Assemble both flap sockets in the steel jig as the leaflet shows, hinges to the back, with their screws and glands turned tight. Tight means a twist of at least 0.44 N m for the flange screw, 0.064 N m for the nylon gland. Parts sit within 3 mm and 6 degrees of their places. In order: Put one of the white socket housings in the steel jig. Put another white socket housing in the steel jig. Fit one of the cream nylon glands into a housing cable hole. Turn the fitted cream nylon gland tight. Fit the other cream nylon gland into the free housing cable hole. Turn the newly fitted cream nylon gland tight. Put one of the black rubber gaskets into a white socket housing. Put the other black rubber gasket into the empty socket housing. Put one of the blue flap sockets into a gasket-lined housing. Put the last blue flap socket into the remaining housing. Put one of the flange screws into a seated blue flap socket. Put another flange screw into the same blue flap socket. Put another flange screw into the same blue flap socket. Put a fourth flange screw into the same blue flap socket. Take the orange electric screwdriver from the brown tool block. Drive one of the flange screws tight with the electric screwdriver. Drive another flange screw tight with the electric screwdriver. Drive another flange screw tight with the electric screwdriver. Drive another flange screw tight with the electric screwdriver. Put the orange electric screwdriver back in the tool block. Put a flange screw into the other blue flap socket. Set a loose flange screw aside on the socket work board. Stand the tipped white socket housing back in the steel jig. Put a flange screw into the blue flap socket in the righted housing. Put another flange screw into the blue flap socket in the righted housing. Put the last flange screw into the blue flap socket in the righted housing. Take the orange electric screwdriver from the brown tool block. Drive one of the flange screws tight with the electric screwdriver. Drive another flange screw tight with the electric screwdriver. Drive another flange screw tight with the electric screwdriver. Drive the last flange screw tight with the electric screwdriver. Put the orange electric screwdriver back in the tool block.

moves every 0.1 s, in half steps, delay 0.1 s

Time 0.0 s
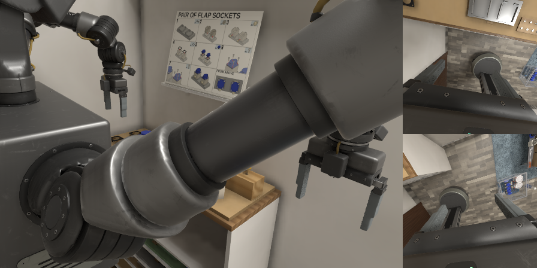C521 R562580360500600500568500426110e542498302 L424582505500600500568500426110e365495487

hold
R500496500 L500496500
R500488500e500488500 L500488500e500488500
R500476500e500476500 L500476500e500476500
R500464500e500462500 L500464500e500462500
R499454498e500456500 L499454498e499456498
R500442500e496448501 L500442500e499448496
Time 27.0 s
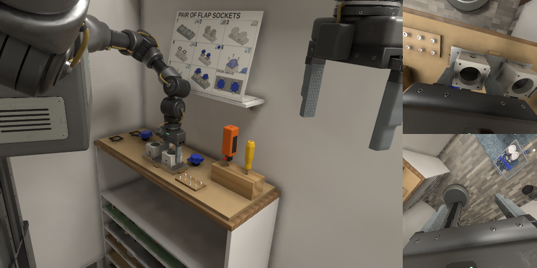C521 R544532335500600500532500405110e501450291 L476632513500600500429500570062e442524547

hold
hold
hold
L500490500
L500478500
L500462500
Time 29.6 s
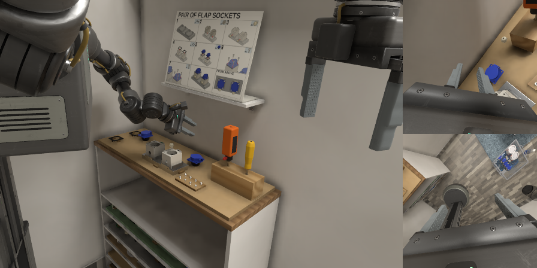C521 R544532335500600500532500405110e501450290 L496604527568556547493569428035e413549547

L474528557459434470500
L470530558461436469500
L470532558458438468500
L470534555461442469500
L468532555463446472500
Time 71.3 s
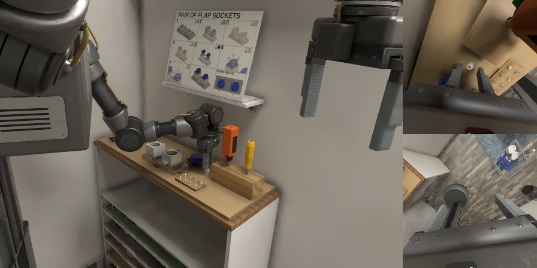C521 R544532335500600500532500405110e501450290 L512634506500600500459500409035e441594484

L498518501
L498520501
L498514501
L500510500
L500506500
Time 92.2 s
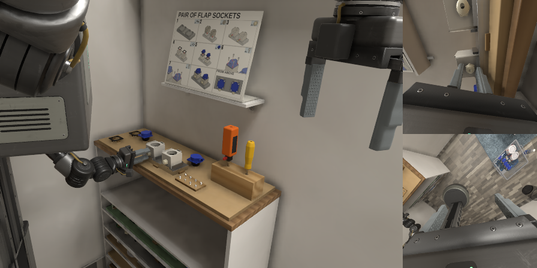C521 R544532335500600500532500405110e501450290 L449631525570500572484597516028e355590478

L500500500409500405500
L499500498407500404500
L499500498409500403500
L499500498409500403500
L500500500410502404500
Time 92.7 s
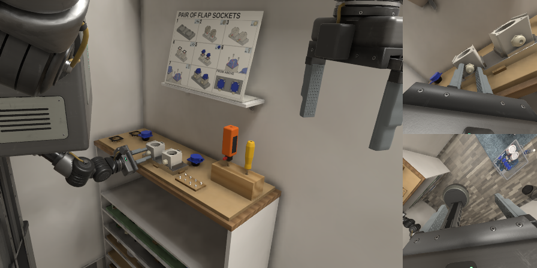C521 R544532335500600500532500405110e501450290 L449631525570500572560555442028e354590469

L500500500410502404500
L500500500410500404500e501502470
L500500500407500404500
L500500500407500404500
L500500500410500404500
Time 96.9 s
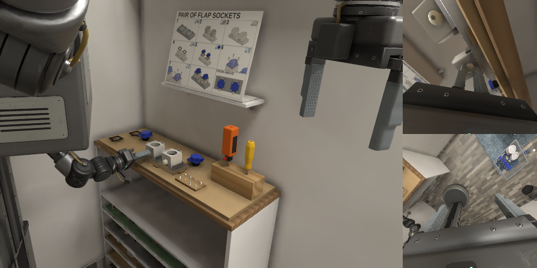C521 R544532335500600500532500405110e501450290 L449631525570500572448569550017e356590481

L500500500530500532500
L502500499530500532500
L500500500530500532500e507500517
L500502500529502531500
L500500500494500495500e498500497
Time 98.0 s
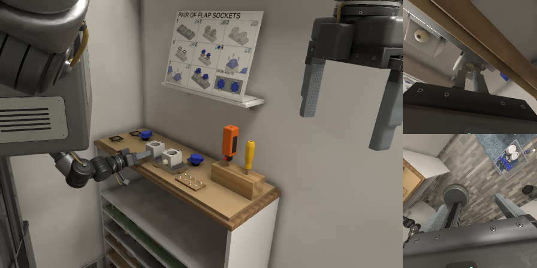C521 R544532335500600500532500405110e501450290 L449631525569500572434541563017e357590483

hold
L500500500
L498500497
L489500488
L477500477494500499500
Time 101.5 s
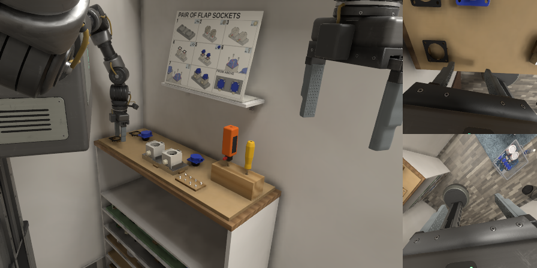C521 R544532335500600500532500405110e501450290 L410631564496600500562502421069e391503555

L449528587501490494500e451554493
L461530562501496494500e440564484
L478522531e455548485
Le478522493
hold
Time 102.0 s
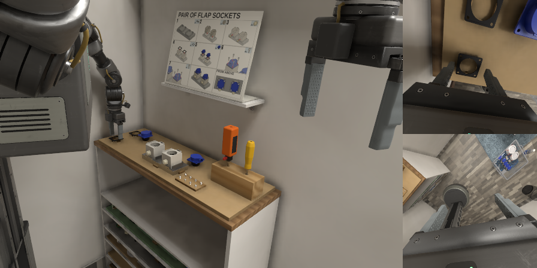C521 R544532336500600500532500405110e501450290 L400637582501600499572499430069e380514553

hold
hold
hold
L498508501
L498512501
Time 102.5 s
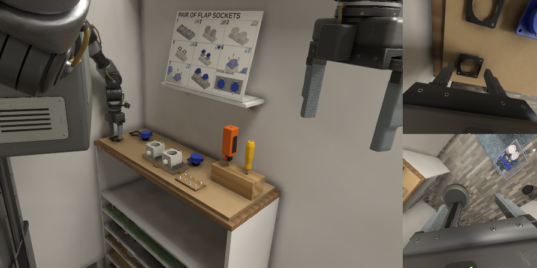C521 R544532335500600500532500405110e501450290 L400637582500600500572500430069e380515553

L499514498
L500508497
hold
L502502499500500500497
L500500500500500500496
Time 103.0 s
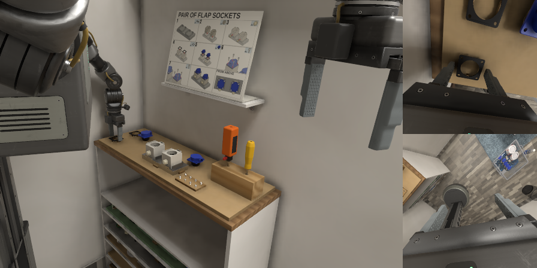C521 R544532335500600500532500405110e501450290 L400639582500600500572500430069e375520551

L500500500
L500500500500502500497
hold
L499500498500500500497
hold
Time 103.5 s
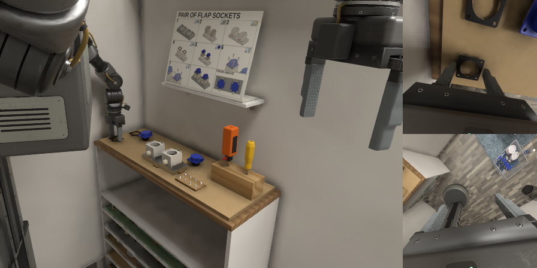C521 R544532335500600500532500405110e501450290 L400640581500600500571500430062e375521551

L500498500500500500497
hold
L500500500500500500497
hold
hold
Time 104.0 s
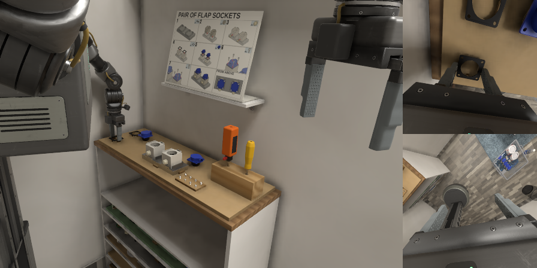C521 R544532335500600500532500405110e501450290 L400639581500600500571500430055e375521551

L500498500
L500492500
L506484501500498497500e532454514
Re501500502 L527472493501494484500e553426519
L553464485501486470500e555420515
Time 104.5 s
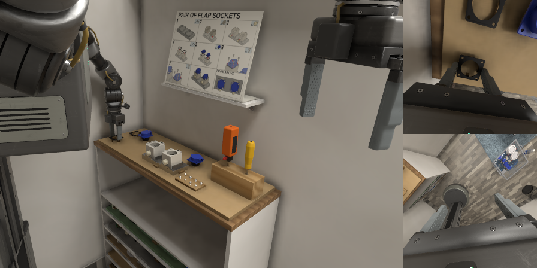C521 R544532335500600500532500405110e501450290 L401637581503600500572498431054e380514553

L571454476501482460500e540428508
L589444464499480450500
L606434452498482442500
L613434442496490442500
L616440432496500446500
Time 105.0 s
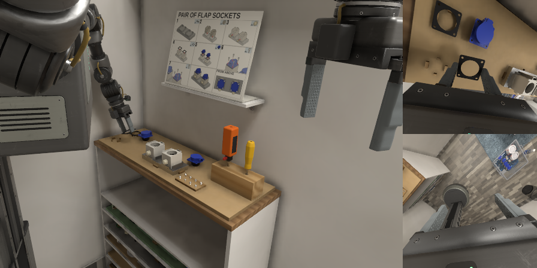C521 R544532335500600500532500405110e502450290 L420625573538593502575471441054e386501554

L613450425498512455500
L611456414499522464500
L605466409504534475500
L600472402510544483500
L593480400516552491500e504520502
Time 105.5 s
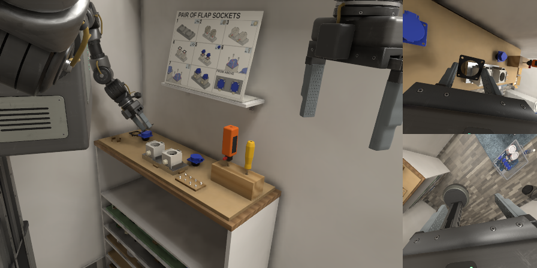C521 R544532335500600500532500405110e502450290 L448614551563577491549451428054e384501554

L586486400519556496500e502524503
L573492409521554502500e494540502
L558496422521550505500
L547500435520548508500e455610485
L538502443523548511500e459644477
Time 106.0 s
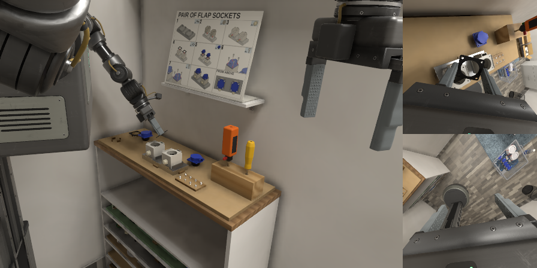C521 R544532335500600500532500405110e501450290 L465612530556580478514465407054e380514553

L535504446525550511500
L531510446528552515500
L532516448530554518500
L530520452533558523500
L526524460536560526500e632570492
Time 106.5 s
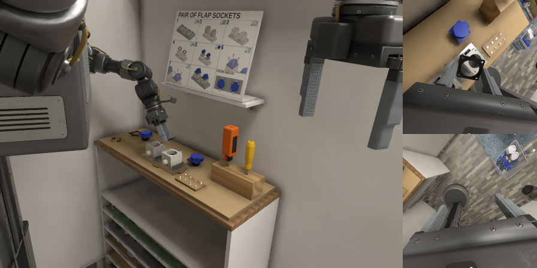C521 R544532335500600500532500405110e501450290 L472614519539589477478485404054e384540549

L518524470535558529500e640536497
L511522480532552528500e634500503
L506518488528546529500e625470507
L502516496526538526500e615450507
L500514500522534524500e603444503
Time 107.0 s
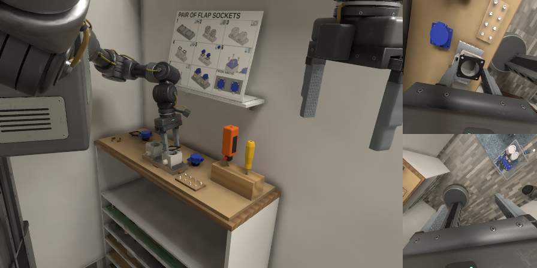C521 R544532335500600500532500405110e501450290 L476619512511599491440500420054e414547548

L497510502516522518500e573458500
L497504502508512511500e542478497
hold
L498500501
hold
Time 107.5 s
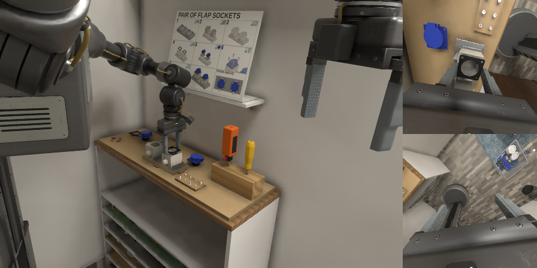C521 R544532335500600500532500405110e501450290 L475621513500600500429500429054e429539548

hold
L500504500
L498508501e498494504
L498510501e502490503
L500508503e501490504
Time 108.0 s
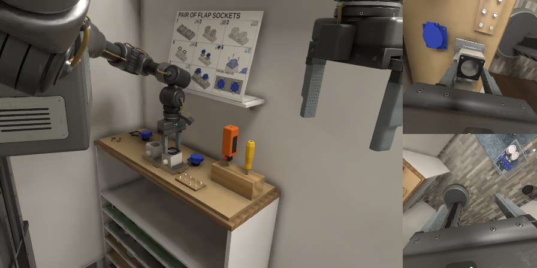C521 R544532335500600500532500405110e501450290 L475622513500600500429500429054e429539548

L498506501e501492502
Le500492503
L498500501
L495500503e497484507
L495500503e497484507
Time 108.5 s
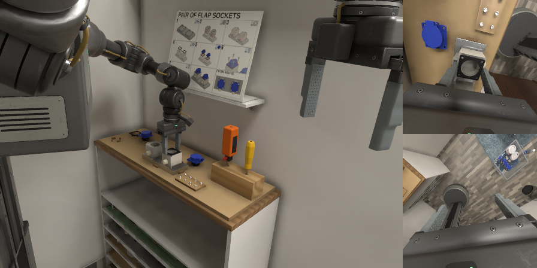C521 R544532335500600500532500405110e501450290 L475623513500600500429500429054e430537548

Le501486504
L498502501
L500502500e504490502
L502502499e507486503
L502502499500500500512e504490502
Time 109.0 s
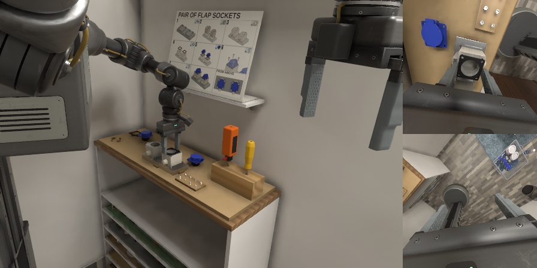C521 R544532335500600500532500405110e501450290 L474623514500600500429500429054e431533549

Le503494500
L500502500
hold
hold
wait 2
L500498500500500500497e502488503
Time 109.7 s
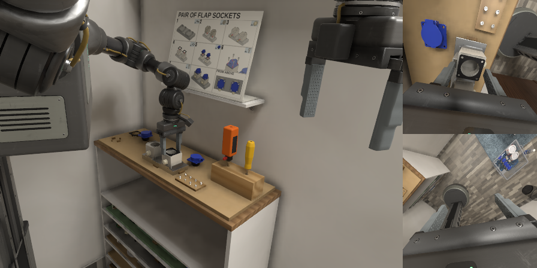C521 R544532335500600500532500405110e501450290 L475623514500600500429500429066e431533549

L500498500500500500496
hold
L499500498500500500497
hold
L500500500500500500497
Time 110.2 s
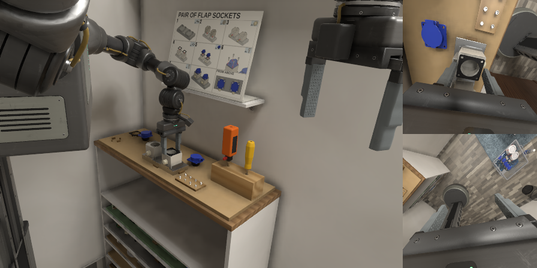C521 R544532335500600500532500405110e501450290 L475623514500600500429500429059e432531549

hold
L500500500500500500497
hold
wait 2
L502498499
L503498498
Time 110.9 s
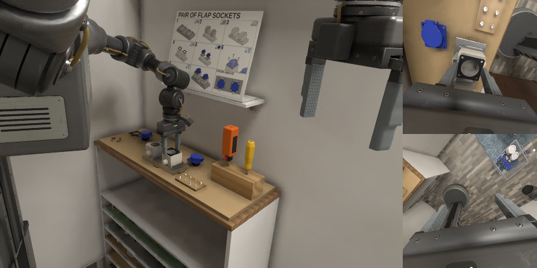C521 R544532335500600500532500405110e501450290 L475623514500600500429500429055e432531549

L505498497
L504500495
L504500495
hold
L502502499
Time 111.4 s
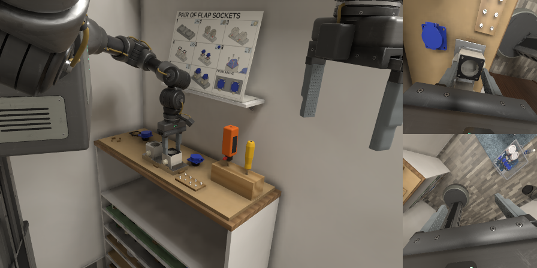C521 R544532335500600500532500405110e501450290 L476623513500600500429500429055e433532549

L500502500
L498502501
L498500501500500500512
L498500501
hold
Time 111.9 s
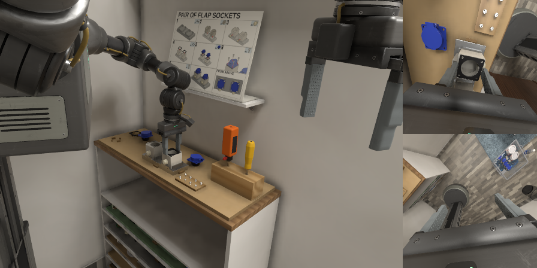C521 R544532335500600500532500405110e501450290 L476623513500600500429500429056e433532549

hold
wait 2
L500490500
L497480502498496501500e499478506
L483470514496476505500e491460511
L462470529495456511500e473454517
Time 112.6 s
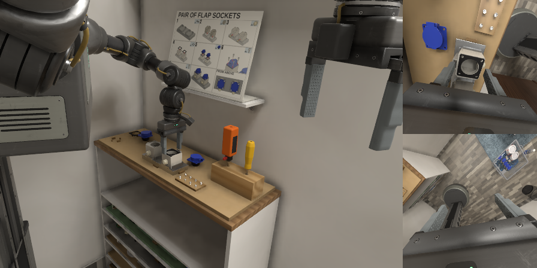C521 R544532335500600500532500405110e501450290 L475622513500600500430500429067e433530549

L436480555495442513500e442462522
L417496576496440512503e413476522
L411510595501444509500e399484520
L416514603505452504500e402486513
L424516610509458499500
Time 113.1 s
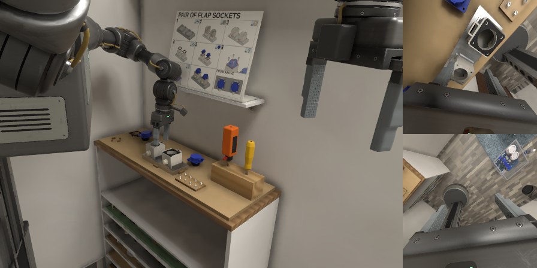C521 R544532335500600500532500405110e501450290 L461618527493600496466493406070e418522554

L431516613512462496500
L436514617514464492500
L438514617514466492500
L440516619515466490500
L440518619512466489500
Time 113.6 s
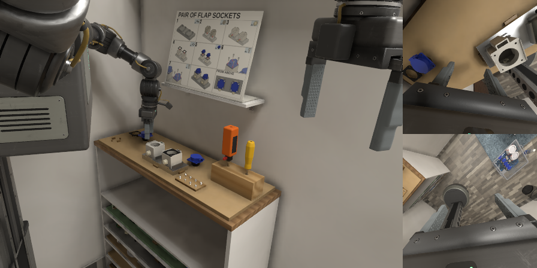C521 R544532335500600500532500405110e501450290 L445622555497600502498502400070e396519555

L440516619510464490500
L441516618507460490500
L442516615504456492500
L439520614498452494500
L443528606490444497500
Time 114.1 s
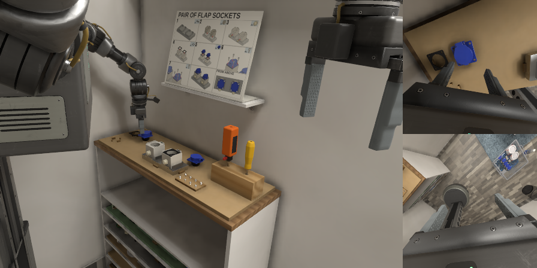C521 R544532335500600500532500405110e501450290 L430627583502600509530508405070e387518554

L448538593487438499500e568544506
L467544560488444501500e573548502
L483542532491456501500
L494528509494476502500
hold
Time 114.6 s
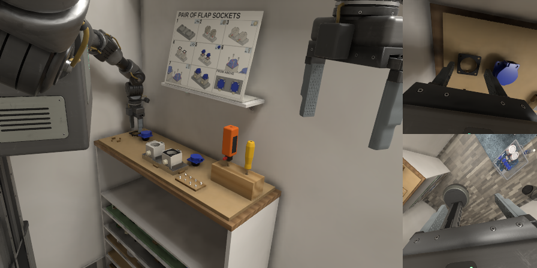C521 R544532336500600500532500405110e501450290 L420636603501600500570499429070e402529554

hold
hold
hold
L502508499
L499514498
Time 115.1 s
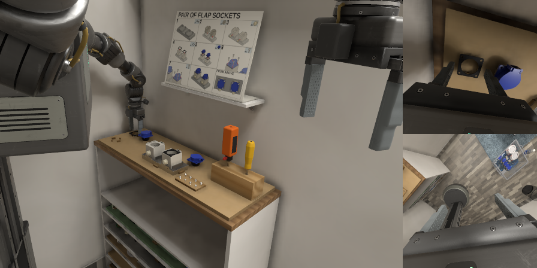C521 R544532335500600500532500405110e501450290 L420637603500600500571500430070e402530554

L499516498
L497510500
L499506498
L499502498500498500497
L502500499500498500496
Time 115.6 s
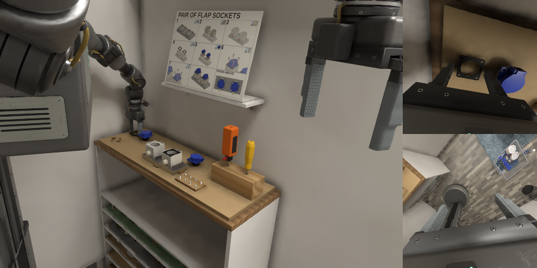C521 R544532335500600500532500405110e501450290 L420639602500600500571500430070e403532554

hold
L500500500500500500497
hold
L500500500500502500497
hold
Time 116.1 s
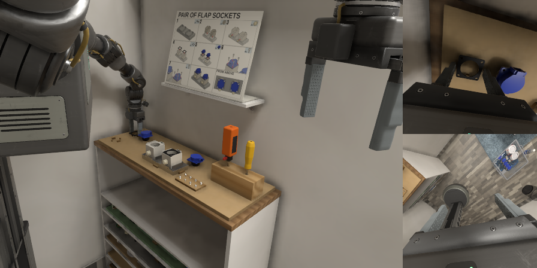C521 R544532335500600500532500405110e501450290 L420640602500600500572499430063e403532554

L500498500500500500497
hold
L500500500500500500497
hold
hold
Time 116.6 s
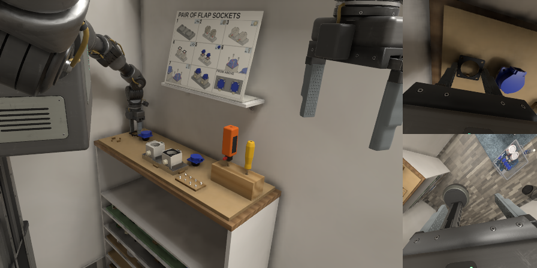C521 R544532335500600500532500405110e501450290 L420639602500600500571499430055e403532554

L500500500500500500497
hold
L500498500
L500492500
L500482497500504500500
L507462485500524500500
L514446468500548500500
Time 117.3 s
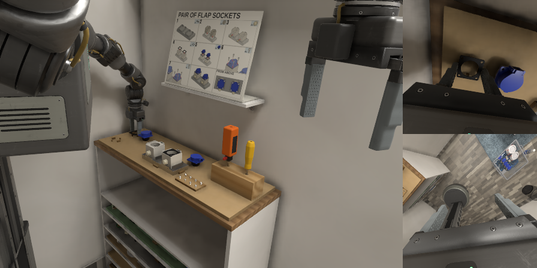C521 R544532335500600500532500405110e501450290 L420637602500600500570500428054e401528554

L533446435500564500500
L549458406500568500500
L561468388500566500500
L561472386500560500500
L564474383500554500500
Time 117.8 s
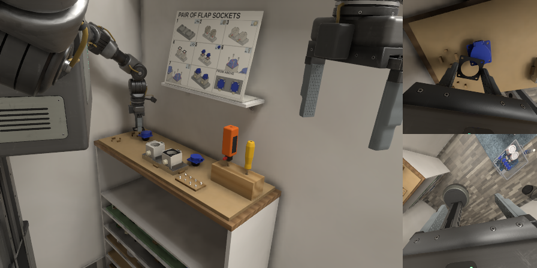C521 R544532335500600500532500405110e501450290 L428627586500600500530500405054e391519555

L564474383498550501500
L563474382498548501500
L563474382497550500500
L563474382497554500500e543500506
L564474383500558500500e561502506
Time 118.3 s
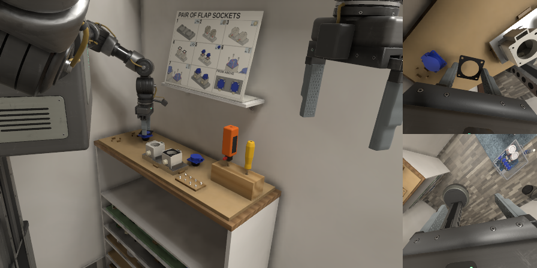C521 R544532335500600500532500405110e501450290 L444620555500600500483500401054e394518555

L560482391500566500500e569506505
L551496403498570501500e574512501
L534514434498562501500
L517528466498546501500
L504526488500526500500
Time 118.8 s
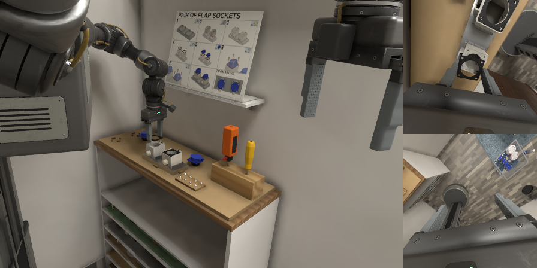C521 R544532335500600500532500405110e501450290 L456618534500600500439500421054e407519556

hold
hold
hold
hold
L500502500
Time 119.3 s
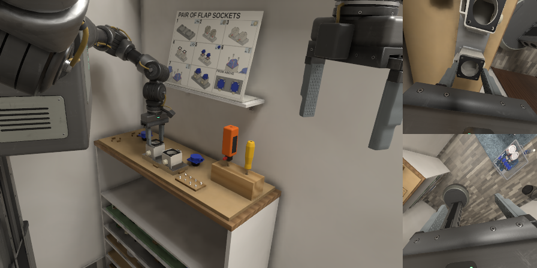C521 R544532335500600500532500405110e501450290 L456621532500600500430500428054e409521555

L501506502497500500500
L500508503
L498508501
L500506500
hold
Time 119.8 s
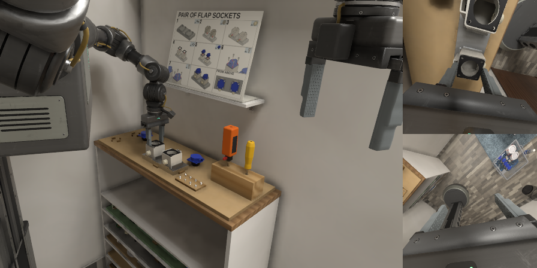C521 R544532335500600500532500405110e501450290 L456623532500600499430500428054e409522555

L498500501
L495500503
hold
hold
L498502501
